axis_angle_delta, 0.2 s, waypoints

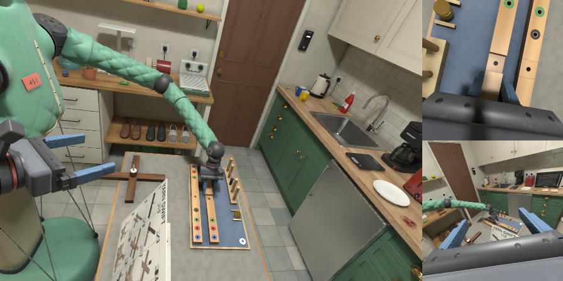R 464 -419 530, 70 69 -18, 71 -71 5, 110. L 833 -31 25, 2 -42 -91, -100 -4 0, 36. Camera 613 -803 872, 17 81 -57, 98 -6 21

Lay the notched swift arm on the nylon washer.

right position: 0.0 0.0 0.0; rotation: -0.58 -0.81 0.03 0.1
left position: -0.1 0.0 1.2; rotation: -0.30 -0.87 0.39 0.1; gripper: 0.0
